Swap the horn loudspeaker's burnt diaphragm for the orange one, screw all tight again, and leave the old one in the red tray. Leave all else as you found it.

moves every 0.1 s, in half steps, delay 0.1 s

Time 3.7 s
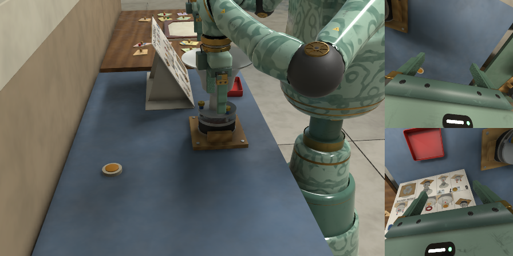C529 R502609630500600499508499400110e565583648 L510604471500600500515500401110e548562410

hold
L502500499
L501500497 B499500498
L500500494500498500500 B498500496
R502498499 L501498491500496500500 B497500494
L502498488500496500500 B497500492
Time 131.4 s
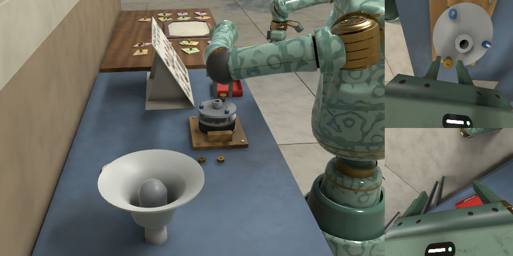C529 R583643658500600500464500407110e654572662 L523646570501600500405501530039e517592497

L500498500501626502500
L500500500501624502500
L502500499500624500500
L500500500500624500500e512530502
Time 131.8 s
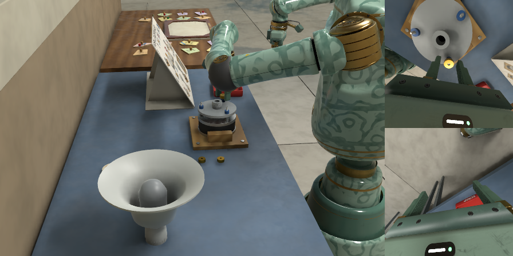C529 R583643658500600500464500407110e654571662 L523646570500600500464500593039e518597498

L500500500500624500500
L502500499500624500500
L502498499502624499500
L502500499502624499500e519532503
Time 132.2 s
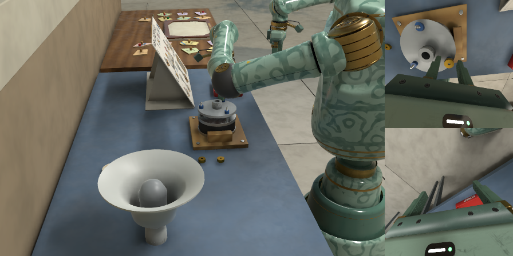C529 R583643658500600500464500407110e654572662 L523646570500600500551500586039e521602498

L500500500501624502500
L500500500501624502500
L500498500500626500500
L502500499500626500500e520528507
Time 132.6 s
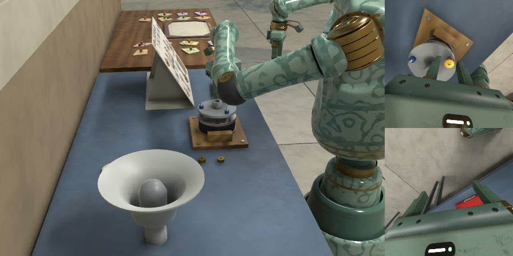C529 R583643658500600500464500407110e654571662 L523645570500600500599500514039e524608500

L502500499500624500500
L502500499500624500500
L500498500502616499462e521526509
L500500500500574500500
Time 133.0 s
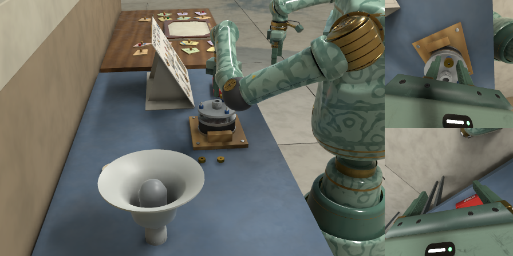C529 R583643658500600500464500407110e654572662 L523645570500600500574500432039e529613501

L502500499500528500500
hold
L502500499500492500500
L502500499500450500500
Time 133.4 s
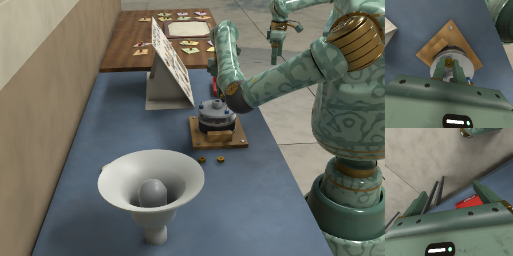C529 R583643658500600500464500407110e654571662 L523645570500600500566500425020e529614502

L502500499500404500500e484482491
L500500500500380500500
L500498500500376500500
L500500500498376501500e482476492
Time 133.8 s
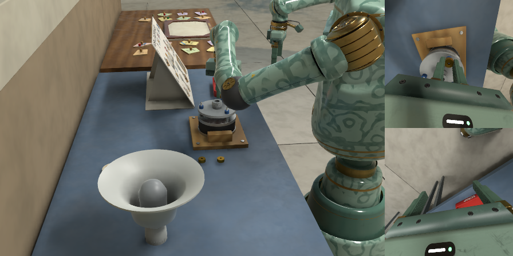C529 R583643658500600500464500407110e654571662 L523645570500600500600500492020e525609500

L500500500498376501500
L499500498500374500500
L499500498500374500500e484474493
L497498499498376501500
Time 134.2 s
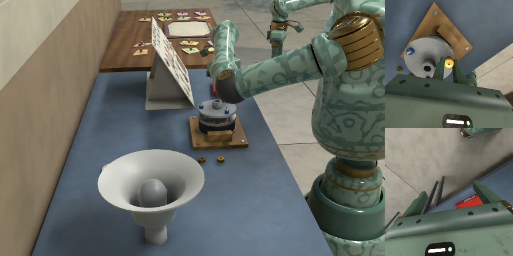C529 R584643658500600500464500407110e655571662 L523646570500600500568500573020e522604498

L497498499498376501500
L497498499498376501500e488476498
L497498499498376501500
L497498499500376500500
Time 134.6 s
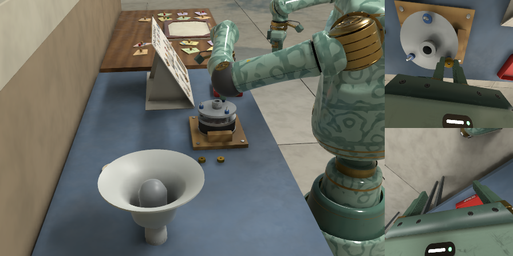C529 R584643658500600500464500407110e654572662 L523646570500600500486500599020e519599498

L499498496500374500500
L499498496497374499500e491474499
L499498496497376499500
L499498496497376499500
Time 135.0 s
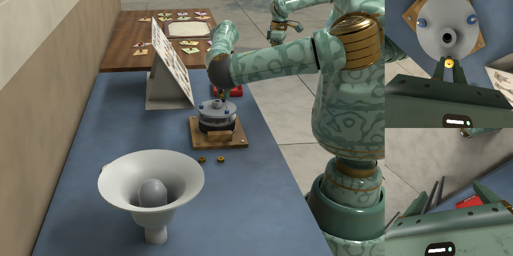C529 R583643658500600500464500407110e654571662 L523646570500600500414500550020e517593497

L499500496497376499500
L499500496499376498500
L499500496499376498500e493476499
L499500496497376499500
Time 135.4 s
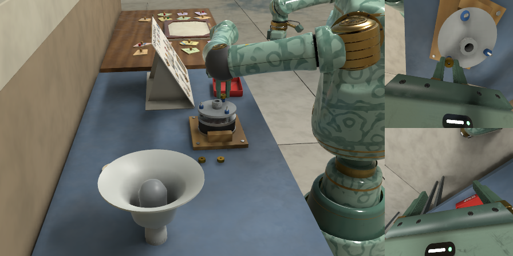C529 R584643658500600500464500407110e654572662 L523646570500600501407500464020e516587497

L500500496497376499500
L500500496500374500500
L501498497500376500500e496474501
L501496497499376498500
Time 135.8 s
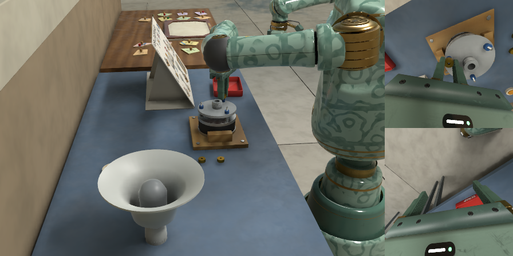C529 R583643658500600500464500407110e654572662 L523646570500600501470501405020e514581498

L501494497499376498500
L501490497499376498500
L501486497497384499500
L501486497498426501500
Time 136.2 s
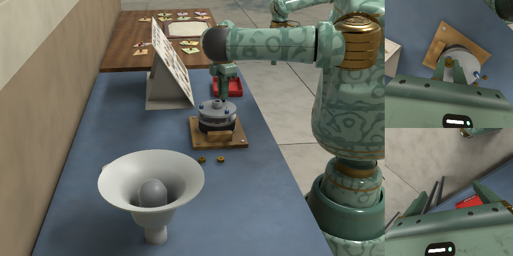C529 R583643658500600500464500407110e654572662 L523645570500600500554500416020e514574499

L499490498500470500500
L502498499
L500498500
hold
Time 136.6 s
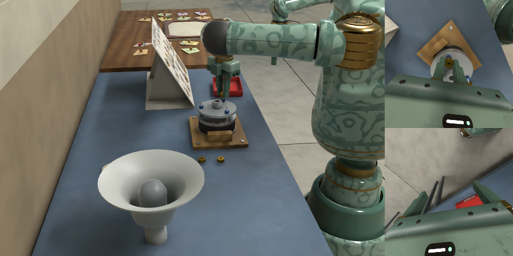C529 R583643658500600500464500407110e654572662 L523644570500600500565500424020e514572499

hold
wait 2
L503500501
hold
hold
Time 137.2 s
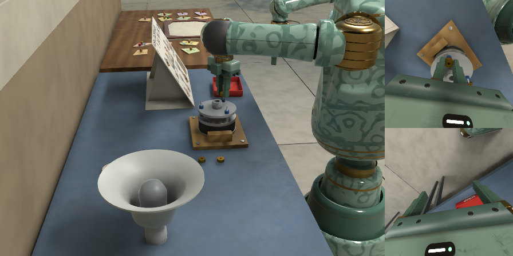C529 R583643658500600500464500407110e654572662 L523644570500600500565500424020e514572499

hold
L500482500500506500500
L500464496500512500500
L503450481500512500500
L509448462500512500500e490474463
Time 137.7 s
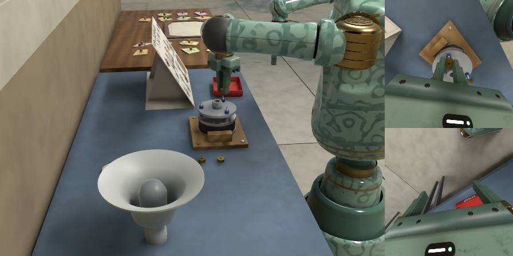C529 R583643658500600500464500407110e654572662 L523638569500600500560500420020e514568497

L516460427500512500500
L521478395500510500500
L523492379500510500500
L526498376497510499500
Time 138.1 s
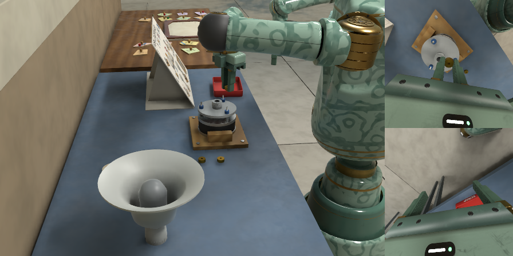C529 R583643658500600500464500407110e654572662 L527632550499600502554502416020e511564479

L524502376497510499500
L525508378497508499500
L522532388497510499500e518530394
L519560406497512499500
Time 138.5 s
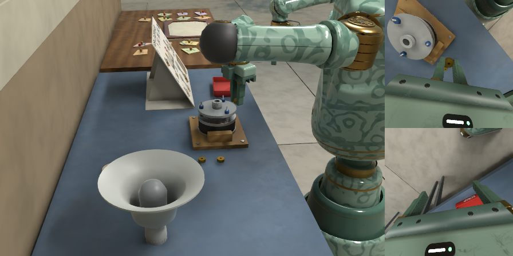C529 R583643658500600500464500407110e654571662 L531635525500600501548501412020e513566455

L512590433498512501500
L506610457498510501500
L503614475498510501500
L503606486500508500500
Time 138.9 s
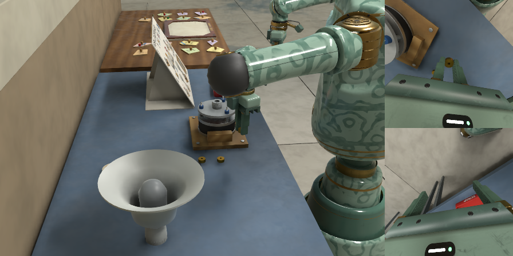C529 R583643658500600500464500407110e654571662 L533656515500600500540500408020e516581447

L502582495501506502500
L501556497501504502500
L500536500
L500528500
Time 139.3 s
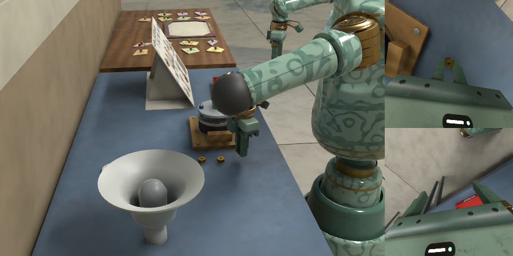C529 R583643658500600500464500407110e654571662 L533670514500600500537500407020e518589447

L500524500
L500520500
L502512499
hold
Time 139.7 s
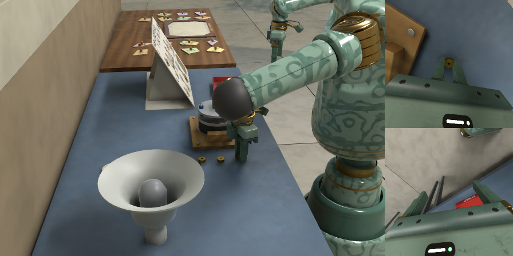C529 R583643658500600500464500407110e654571662 L533673514500600500537500407020e518592448

hold
L502504499499500498515
hold
hold
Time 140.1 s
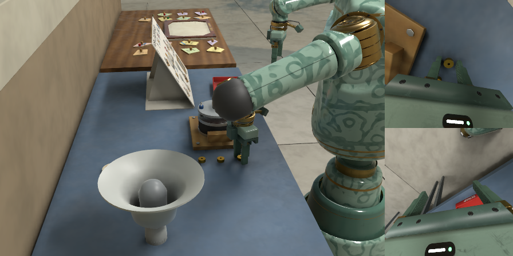C529 R583643658500600500464500407110e654571662 L533674514500600500537500407034e518592448

hold
L500496500
L500484500
L500466500
L502448499
L501432502500502500500
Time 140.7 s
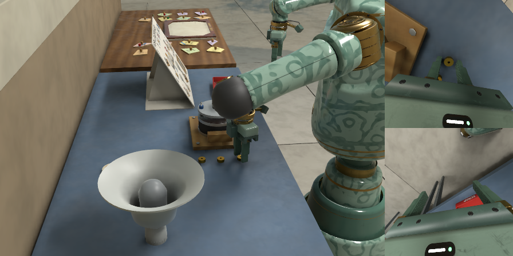C529 R583643658500600500464500407110e654571662 L533669514500600500537500407035e518588447

L498412505500506500500
L496396510500512500500
L487388522500516500500
L477392539500516500494
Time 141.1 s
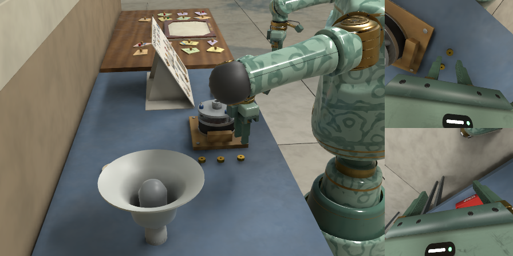C529 R583643658500600500464500407110e654571662 L532650516500600501532501405035e515576447

L459418564499516498500
L445450582499516498500
L435478597500516500500
L431492603500514500500
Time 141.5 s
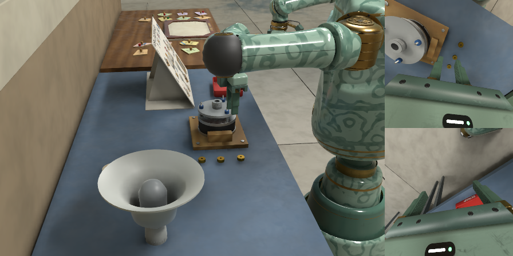C529 R583643658500600500464500407110e654571662 L523636530500600500521500402029e512568461

L432500605500514500500
L433506602503514501500
L442524586503514501500
L453540566503512501500
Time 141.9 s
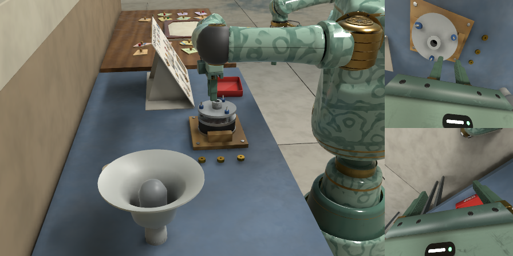C529 R583643658500600500464500407110e654571662 L509636551501600500511500401029e511571481

L472544539
L488544513
L498540501501502502500
L501532497
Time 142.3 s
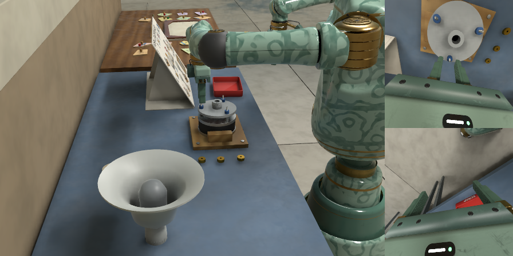C529 R583643658500600500464500407110e654571662 L504645558501600500506500400029e512578486

L499518498
L499506498501498502472
hold
hold
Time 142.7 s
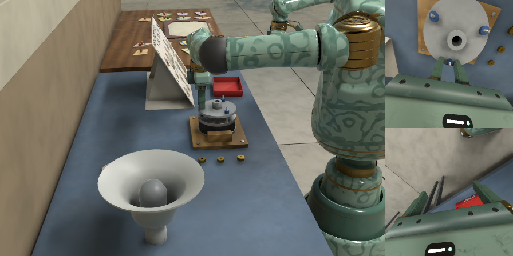C529 R583643658500600500464500407110e654571662 L504648557500600500506500400014e512579486

hold
hold
hold
L503484501
L503466503
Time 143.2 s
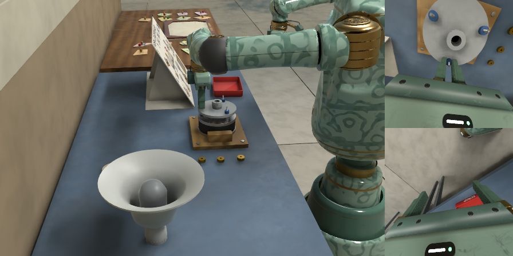C529 R583643658500600500464500407110e654571662 L504647557500600500506500400014e512579486

L501448504
L501438497
L502440467e493470462
L500454429
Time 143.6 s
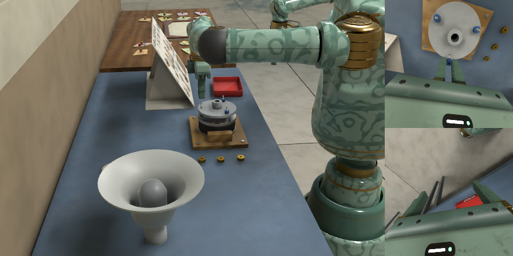C529 R584643658500600500464500407110e654572662 L504636556499600500506500400014e511572483

L496472398
L494488382
L495498375
L497500374
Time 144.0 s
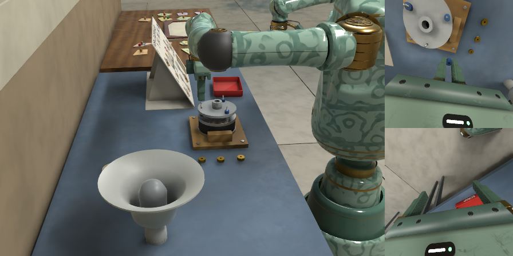C529 R583643658500600500464500407110e654572662 L503633533499600501506501400014e512570460

L497500374
L496506377
L497532389
L498560408
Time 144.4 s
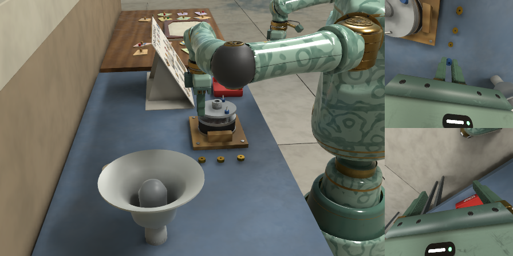C529 R583643658500600500464500407110e654571662 L502635508500600501506501400014e520572437

L497590434
L497606456
L499612475
L499604486
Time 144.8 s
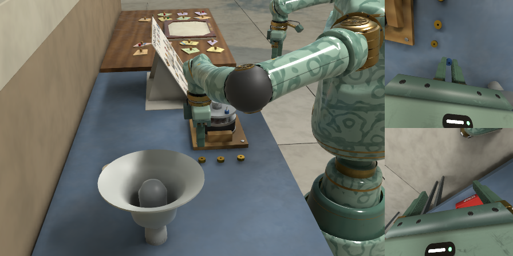C529 R583643658500600500464500407110e654572662 L502656498501600500506500400014e524581431

L500578494
L499552498
L500534500
L500528500
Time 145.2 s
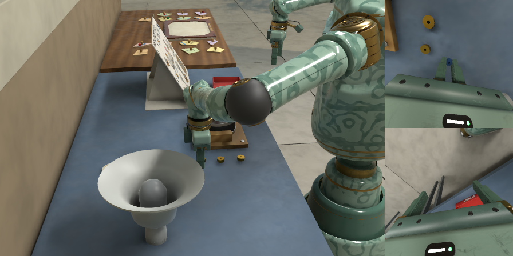C529 R583643658500600500464500407110e654572662 L502669497501600500506500400014e524587433

L502524499
L500520500
L500510500
hold
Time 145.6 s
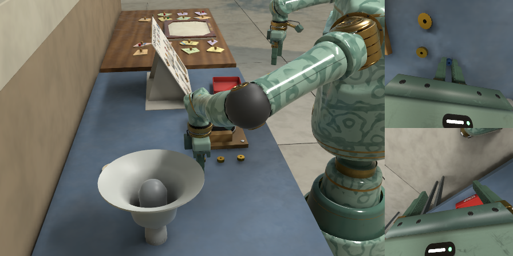C529 R583643658500600500464500407110e654572662 L502673497500600501506501400014e524589434

hold
L502502499500500500514
hold
hold
hold
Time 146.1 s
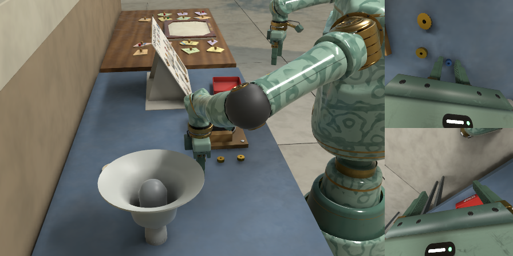C529 R583643658500600500464500407110e654572662 L502673497500600501506501400028e524589434

L500490500
L500474500
L500454500
L500438500
